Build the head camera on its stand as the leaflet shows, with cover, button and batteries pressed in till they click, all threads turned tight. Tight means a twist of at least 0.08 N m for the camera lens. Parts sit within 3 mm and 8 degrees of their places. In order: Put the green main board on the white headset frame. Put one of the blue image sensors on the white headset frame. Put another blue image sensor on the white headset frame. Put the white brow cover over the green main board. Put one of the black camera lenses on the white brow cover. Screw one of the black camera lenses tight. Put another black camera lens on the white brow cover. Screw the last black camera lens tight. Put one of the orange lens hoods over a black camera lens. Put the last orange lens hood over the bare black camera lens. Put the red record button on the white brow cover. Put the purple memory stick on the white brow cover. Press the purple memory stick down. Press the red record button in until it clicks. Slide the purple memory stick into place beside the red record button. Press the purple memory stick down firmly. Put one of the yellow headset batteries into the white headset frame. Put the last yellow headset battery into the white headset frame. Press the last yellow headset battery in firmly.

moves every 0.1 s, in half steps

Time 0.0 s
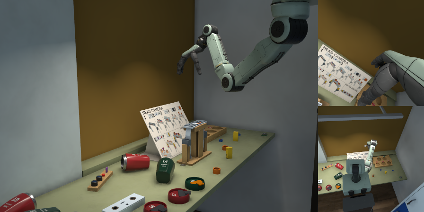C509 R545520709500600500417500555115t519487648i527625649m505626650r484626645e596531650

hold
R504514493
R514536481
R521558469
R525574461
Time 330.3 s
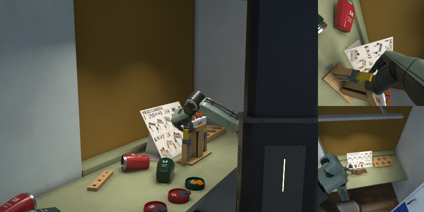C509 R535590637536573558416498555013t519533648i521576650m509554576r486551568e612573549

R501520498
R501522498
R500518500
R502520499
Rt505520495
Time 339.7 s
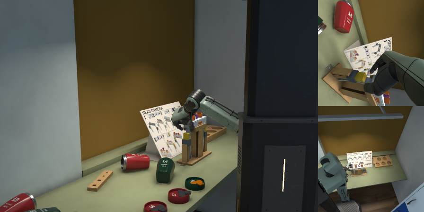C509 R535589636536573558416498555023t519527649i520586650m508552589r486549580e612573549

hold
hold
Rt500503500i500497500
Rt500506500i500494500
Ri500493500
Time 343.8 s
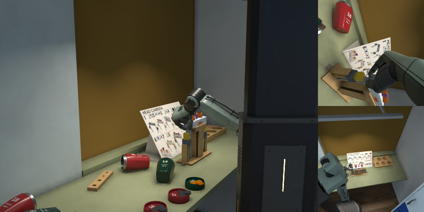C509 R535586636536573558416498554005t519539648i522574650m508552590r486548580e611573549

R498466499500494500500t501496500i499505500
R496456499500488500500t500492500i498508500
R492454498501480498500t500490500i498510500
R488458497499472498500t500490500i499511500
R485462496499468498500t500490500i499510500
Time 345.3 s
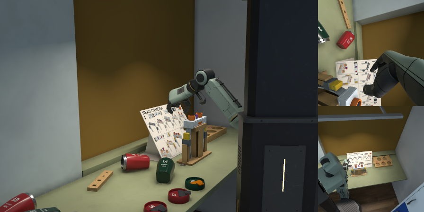C509 R525565634505573568400500508031t519522648i519591650m508552590r486548580e604574553

R516480511500490500500
R530464521500484500500
R542466528498480499500
R547474534498478499500
R549480534500476500500
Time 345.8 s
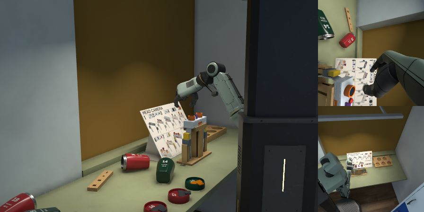C509 R534558640493573568401500490031t519522648i519591650m508552590r486548580e601573557

R549482534500476500500
R550486535501476498500
R553488540501474498500
R557492541498472499500
R560498544498474499500
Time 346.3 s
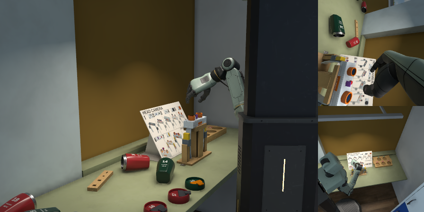C509 R546554649477573565406500467031t519522648i519591650m508552590r486548580e600572569

R560504544499474498500
R550512537499478498500
R534522526500484500500
R517520513500490500500
R505510504
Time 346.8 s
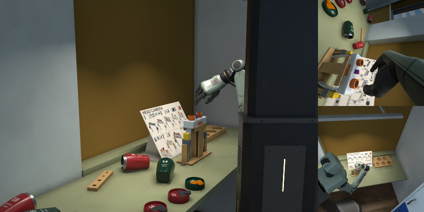C509 R558558657465573559414499450031t519522648i519591650m508552590r486548580e604570579

hold
hold
R500500500
hold
hold
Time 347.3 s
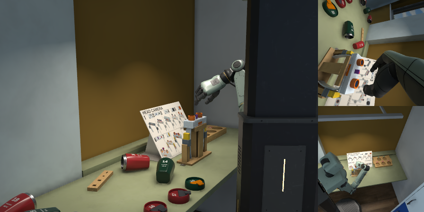C509 R558558658466573559413500450031t519522648i519591650m508552590r486548580e604570579

hold
hold
hold
hold
hold
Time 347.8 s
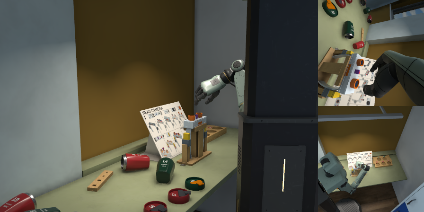C509 R558558657466573559413500450031t519522648i519591650m508552590r486548580e604570579

done
